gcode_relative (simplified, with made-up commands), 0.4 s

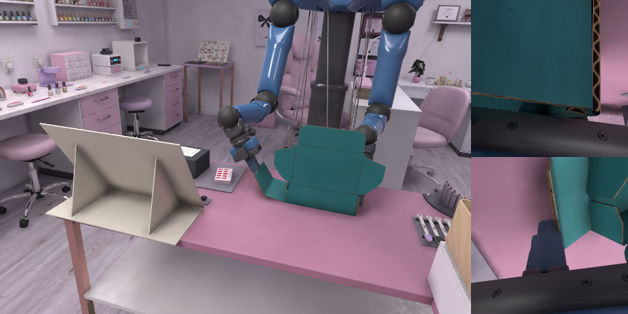R 519 -192 54, 2 53 -85, 2 85 53, 0. L 558 134 31, 63 -2 -78, 3 100 0, 13. Base. Camera 1532 1 546, -89 -24 -39, -28 96 4

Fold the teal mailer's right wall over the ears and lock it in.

T1 G91 G1 X2.5 Y4.3 Z-4.6 A1.5 B-1.6 C-1.1 S23.0
T2 G91 G1 X0.0 Y0.0 Z0.0 A0.0 B0.0 C0.0 S0.0
